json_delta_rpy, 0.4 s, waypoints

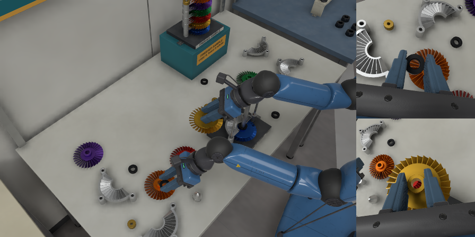R 638 179 219, 65 28 -71, 40 -92 0, 29. L 660 407 107, 56 44 -70, 62 -79 0, 30. Base. Camera 393 773 1004, 32 -53 -78, -86 -50 -1

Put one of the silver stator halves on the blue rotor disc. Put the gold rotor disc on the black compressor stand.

{"right": {"position": {"x": 0.3, "y": 1.0, "z": -0.1}, "grip": 0.00}, "left": {"position": {"x": 0.3, "y": 0.9, "z": -0.6}, "rotation": {"roll": -0.1, "pitch": 0.0, "yaw": 0.0}, "grip": 0.00}, "base": {"forward": -12.3, "left": -20.4, "turn_left": 1.5}}
